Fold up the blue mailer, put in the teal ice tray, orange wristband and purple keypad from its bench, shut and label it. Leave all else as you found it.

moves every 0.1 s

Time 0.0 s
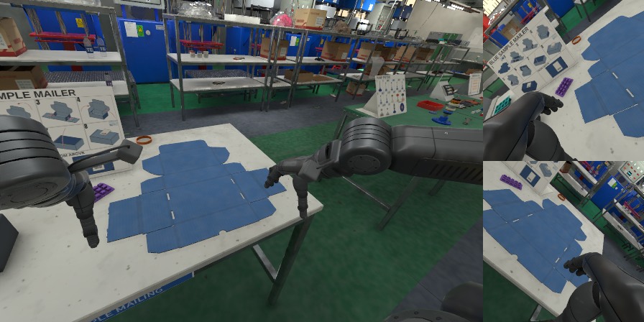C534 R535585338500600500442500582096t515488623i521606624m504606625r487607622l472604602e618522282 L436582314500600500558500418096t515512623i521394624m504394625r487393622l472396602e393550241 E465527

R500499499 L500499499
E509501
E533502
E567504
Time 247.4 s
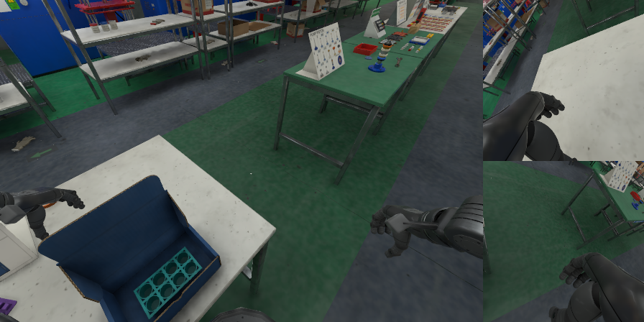C544 R590622296498599483514517598046t515516624i521578625m504578626r488578622l473579609e635576217 L389622322498600491478491403087t515505624i521402626m504402626r488401622l472402605e387609236 E513543

E630472
E618475
E591480
E555488
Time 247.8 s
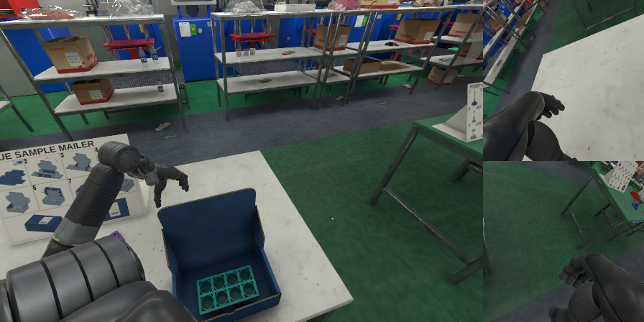C538 R611624248491599486557517581046t515516624i521578625m504578626r488578622l473579609e615578157 L442624361494600493437491423087t515505624i521402626m504402626r488401622l472402605e403611286 E540537

hold
hold
hold
hold
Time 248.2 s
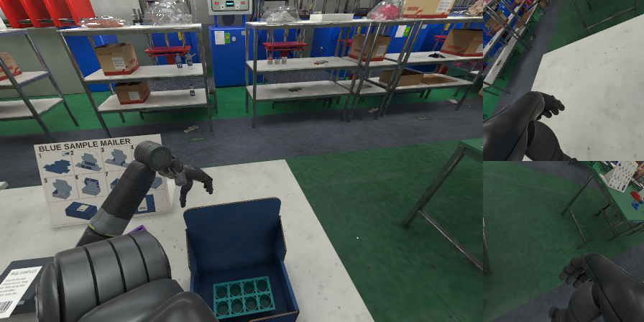C537 R612625232489599487567517572046t515516624i521578625m504578626r488578622l473579609e605579142 L461625368493600494427491432087t515505624i521402626m504402626r488401622l472402605e411612299 E548536

hold
hold
L497484513500492500500
L493471525501484500500
L492479532502480500500
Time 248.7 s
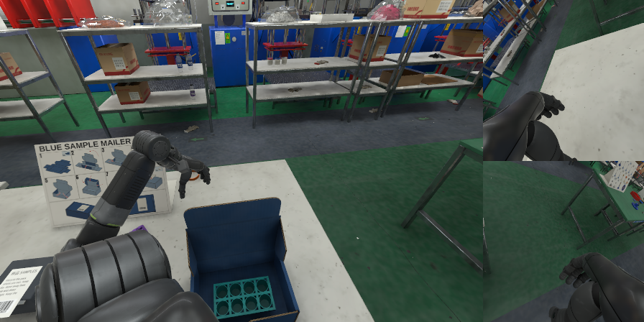C537 R613625232489599487567517572046t515516624i521578625m504578626r488578622l473579609e605579142 L459617375495600494437492422087t515505624i521402626m504402626r488401622l472402605e412609304 E548536

L492498531501480500500
L492506531501480500500
L492507531502480500500
L493507530502480500500
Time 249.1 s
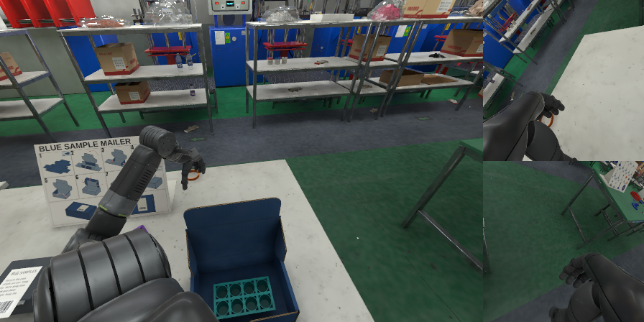C537 R612625232489599487567517572046t515516624i521578625m504578626r488578622l473579609e605579142 L455620387497600494463493407087t515505624i521402626m504402626r488401622l472402605e413608309 E548536

L493507531502480500500
L493507531502481500500
L492507531501480500500
L492507531501480501500
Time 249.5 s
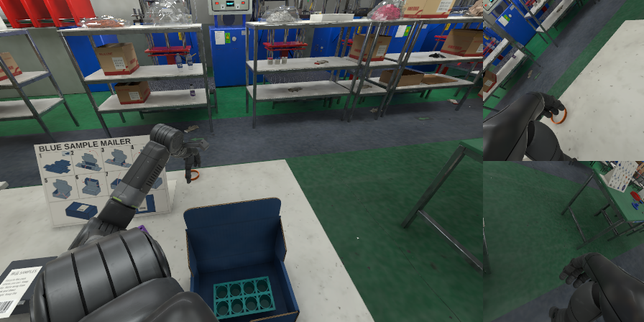C537 R612625232489599487567517572046t515516624i521578625m504578626r488578622l473579609e605579142 L452623400499600495491495401087t515505624i521402626m504402626r488401622l472402605e417606315 E548536

L492506530502480501500
L493507530502481500500
L493507531502480500500
L493507531502480500500
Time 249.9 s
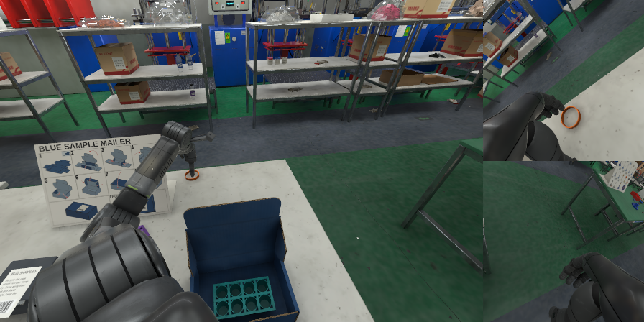C537 R612625232489599487567517572046t515516624i521578625m504578626r488578622l473579609e605579142 L449626412500600496516496401087t515505624i521402626m504402626r488401622l472402605e422604322 E548536

L493506530502481500500
L492506530502481500500
L492506530502480501500
L493506530502480501500
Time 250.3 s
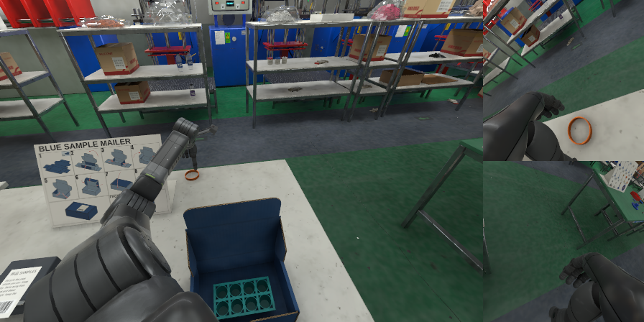C537 R612625232489599487567517572046t515516624i521578625m504578626r488578622l473579609e605579142 L445629426500600498547499412087t515505624i521402626m504402626r488401622l472402605e429600331 E548536

L494506528502481500500
L496503518501488500500
hold
hold
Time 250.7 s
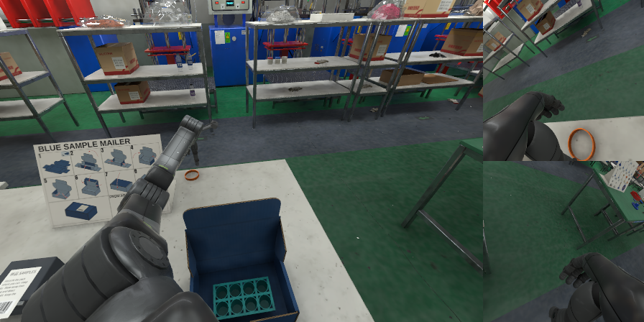C537 R612625232489599487567517572046t515516624i521578625m504578626r488578622l473579609e604579141 L443631432500600499559499419087t515505624i521402626m504402626r488401622l472402605e437597337 E548536

hold
hold
L502499499
L503499499
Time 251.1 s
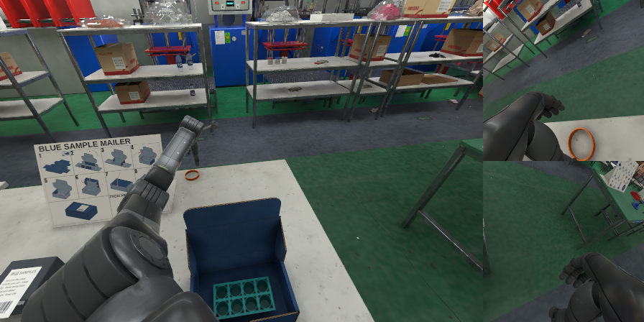C537 R612625232489599487567517572046t515516624i521578625m504578626r488578622l473579609e604579142 L443631432500600500559500419087t515505624i521402626m504402626r488401622l472402605e437597337 E548536

hold
hold
hold
L498513497
L495527495
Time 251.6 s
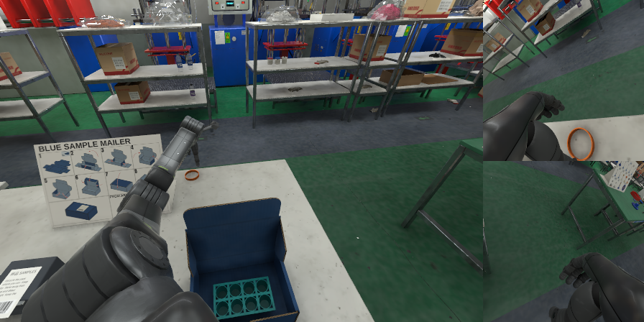C537 R612625232489599487567517572046t515516624i521578625m504578626r488578622l473579609e604579142 L443633432500600500559500419087t515505624i521402626m504402626r488401622l472402605e437598337 E548536

L495533494
L496529496
L498524497
L499519498
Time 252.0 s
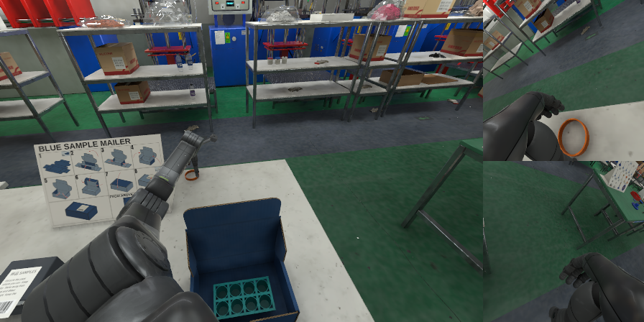C537 R612625232489599487567517572046t515516624i521578625m504578626r488578622l473579609e604579142 L441646430500600499559499419087t515505624i521402626m504402626r488401622l472402605e437602333 E548536

L501517499
L501516499
L501509500
hold
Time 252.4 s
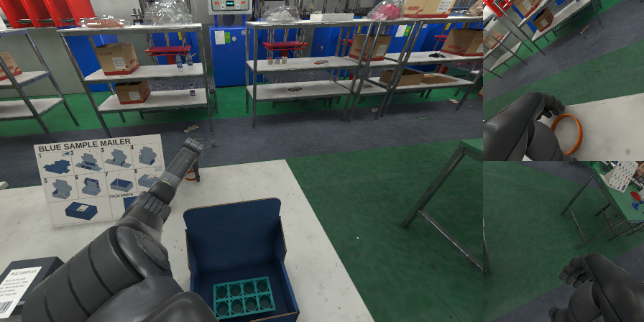C537 R612625232489599487567517572046t515516624i521578625m504578626r488578622l473579609e604579142 L441652430500600500559500419087t515505624i521402626m504403625r488401622l472402605e438604333 E548536

hold
Lt500496500i500502500m500502500r500502500l500502501
Lt500491500i500508500m500508500r500508500l500507503
Lt500487500i500511500m500512500r500511500l500510504
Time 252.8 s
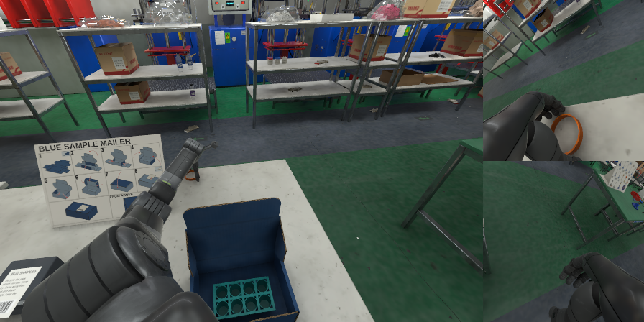C537 R612625232489599487567517572046t515516624i521578625m504578626r488578622l473579609e604579142 L441652430500600500559500419076t515498624i521408626m504406625r488406622l472406607e438604333 E548536

Lt500488500i500511500m500512500r500511500l500511502
Lt500495500i500509500m500511500r500510500l500505501
Lt500496500i500504500m500505500r500505500l500504500
Lt500499500i500499500m500499500r500504500l500503500
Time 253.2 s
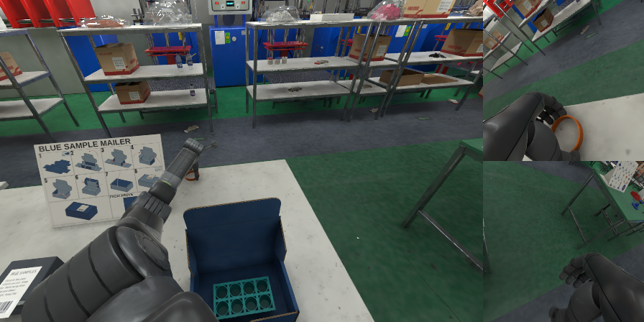C537 R612625232489599487567517572046t515516624i521578625m504578626r488578622l473579609e604579142 L441652430500600500559500419059t515490624i521416626m504416625r488417622l472415609e438604333 E548536

Lt500495500i500500499m500498500
Lt500491500i500503500m500501500
Lt500490500i500505500m500503500r500502500l500501500
L500498500i500506500m500505500r500503500l500502500
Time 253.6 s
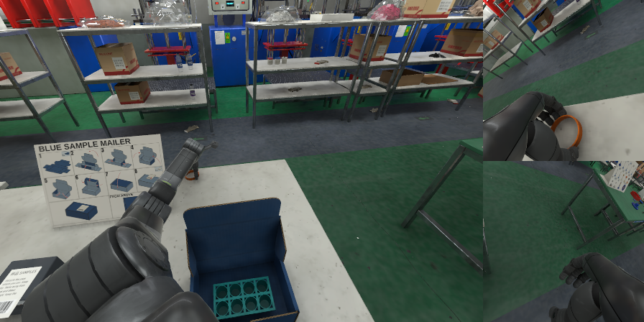C537 R612625232489599487567517572046t515516624i521578625m504578626r488578622l473579609e604579142 L441652430500600500559500419053t515484625i521417625m504417625r488419622l472418609e438604333 E548536

L500490500t500493499i500507499m500506499r500504500l500503500
L500478500i500506500m500504500r500504500l500504500
L501461499t500497499m500503500r500505500l500504500
L502449497500502500500t500499500l500504500e486484504
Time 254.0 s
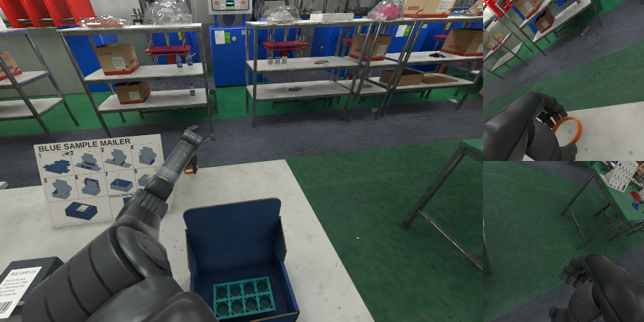C537 R612625232489599487567517572046t515516624i521578625m504578626r488578622l473579609e604579141 L441641430500600500559500419044t515481624i521422625m504422625r488425622l472423609e436602333 E548536

L505449490500508500500m500502500r500503500l500503500
L509457481500514500500r500502500l500503500
L512472474500518500500
L513484472500519500500r500502500
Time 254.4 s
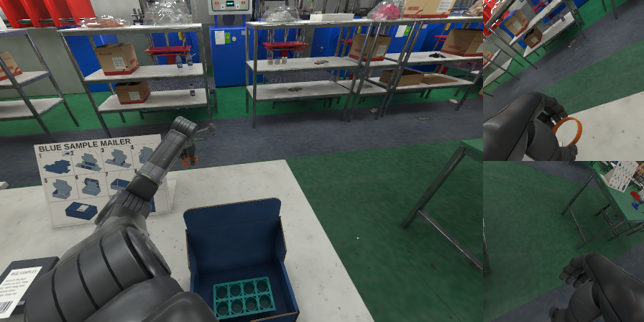C537 R612625232489599487567517572046t515516624i521578625m504578626r488578622l473579609e605579142 L445626422500600500541500409044t515481624i521422625m504423625r488427622l472426609e427599330 E548536

L513491472499520500500t501500500
L514493472499521500500
L514494473500520500500
L514494473500520499500t499500500
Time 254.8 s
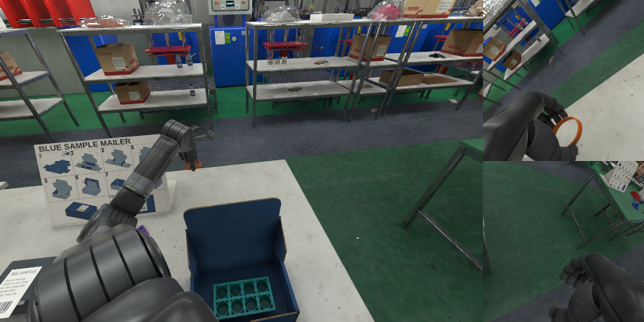C537 R612625232489599487567517572046t515516624i521578625m504578626r488578622l473579609e605579142 L450623410500600501512501401044t516482624i521423625m504423625r488429622l472426609e420603322 E548536

L514494472499520499500
L514494472499520500500
L514494472500520500500t500499500
L514493472500520500500
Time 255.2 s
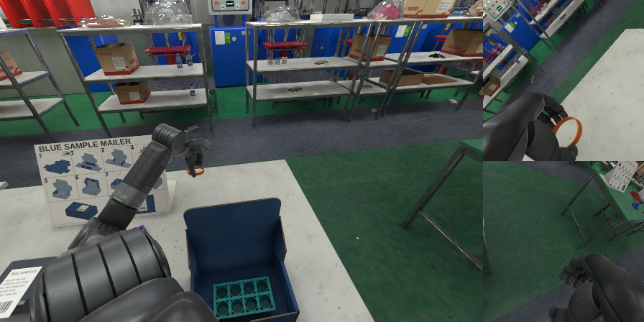C537 R612625232489599487567517572046t515516624i521578625m504578626r488578622l473579609e605579142 L456621399500600500483501401045t515483624i521423625m504423625r488429622l472426609e417606315 E548536

L514494472499520500500
L515494473499521500500
L515494473499521500500
L514494473500520500500
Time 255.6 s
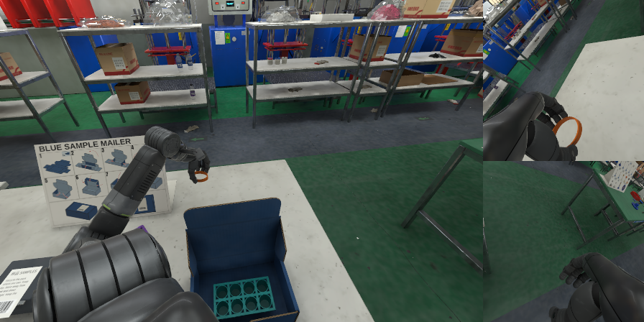C537 R613625232489599487567517572046t515516624i521578625m504578626r488578622l473579609e605579142 L462618387500600500454500411045t515483624i521423625m504423625r488429622l472426609e414608310 E548536

L514494473500520500500
L514494473499520500500
L514493473499520500500
L513494474499518500500
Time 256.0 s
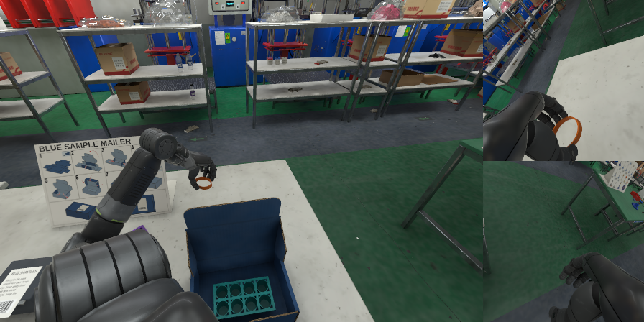C537 R613625232489599487567517572046t515516624i521578625m504578626r488578622l473579609e605579142 L467616375500600500431500428045t515483624i521423625m504423625r488429622l472426609e412608306 E548536

L509496484500512500500
hold
hold
hold
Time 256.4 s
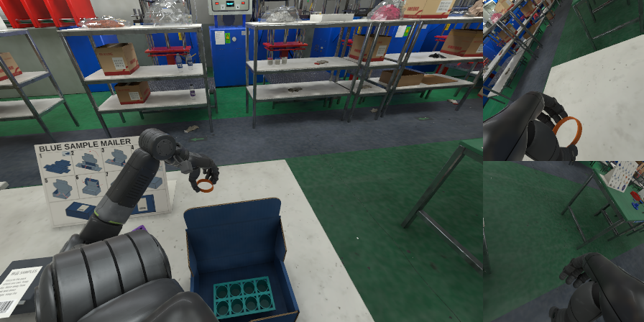C537 R612625232489599487567517572046t515516624i521578625m504578626r488578622l473579609e605579142 L469615372500600500426500433045t515483624i521423625m504423625r488429622l472426609e412608306 E548536

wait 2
L501500501
hold
L501500501
L501500501
hold
B500500501
B497497506
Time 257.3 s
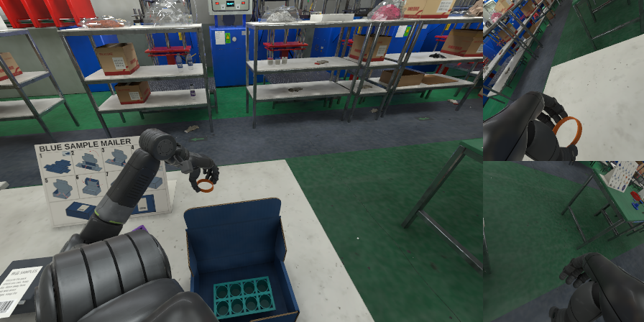C537 R612625232489599487567517572046t515516624i521578625m504578626r488578622l473579609e604579142 L469615373500600500426500433045t515483624i521423625m504423625r488429622l472426609e412608306 E548536

B493493517
B488487530
B484482542
B480477553
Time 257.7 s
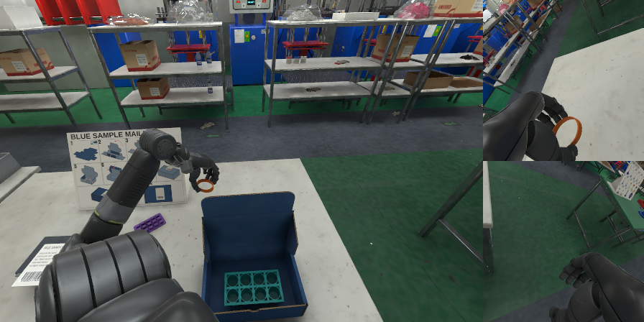C537 R613625232489599487567517572046t515516624i521578625m504578626r488578622l473579609e603579140 L469616372500600500426500433045t515483624i521423625m504423625r488429622l472426609e414608308 E548536

B477474562
B475471569
B473468574
B472466578
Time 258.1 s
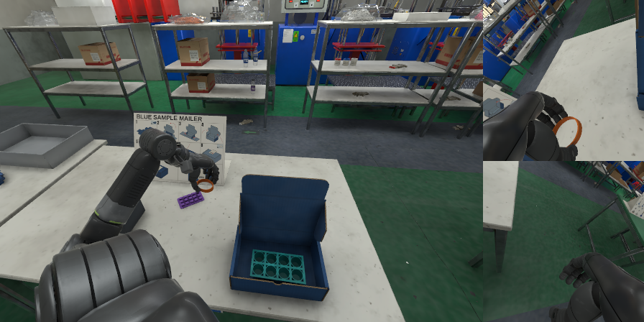C537 R613625232489599487567517572046t515516624i521578625m504578626r488578622l473579609e605579141 L469616373500600500426500433045t515483624i521423625m504423625r488429622l472426609e412608305 E548536

B471466578
B472467578
B472467576
B474470570
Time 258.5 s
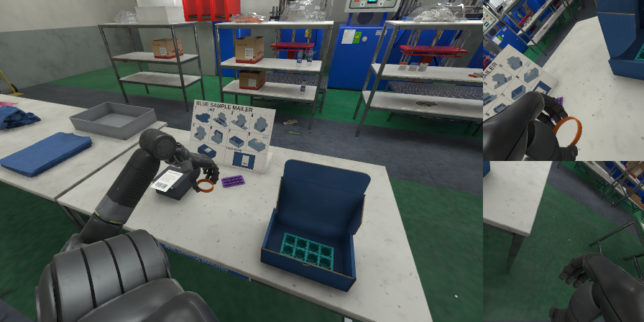C537 R613625233489599487567517572046t515516624i521578625m504578626r488578622l473579609e605579142 L469615373500600500426500433045t515483624i521423625m504423625r488429622l472426609e412608306 E548536

B477473562
B481477554
L501500502 B484482543
B488487532
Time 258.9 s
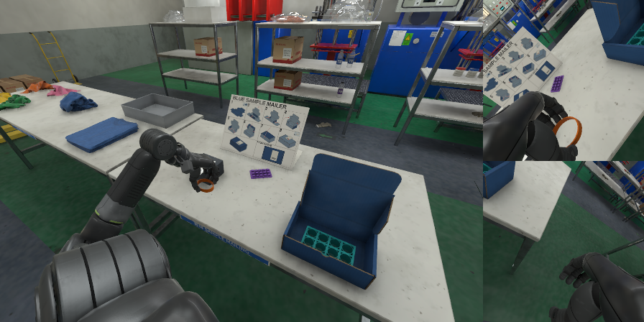C536 R613625233489599487567517572046t515516624i521578625m504578626r488578622l473579609e604580143 L469615373500600500426500433045t515483624i521423625m504423625r488429622l472426609e413608309 E548536

R500499502 B492492520
hold
hold
L500501502499500500500
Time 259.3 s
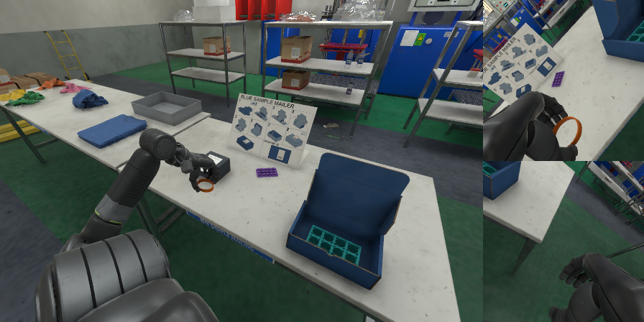C537 R613625233489599487567517572046t515516624i521578625m504578626r488578622l473579609e605579142 L469615373500600500426500433045t515483624i521423625m504423625r488429622l472426609e412608306 E548536

hold
hold
hold
hold
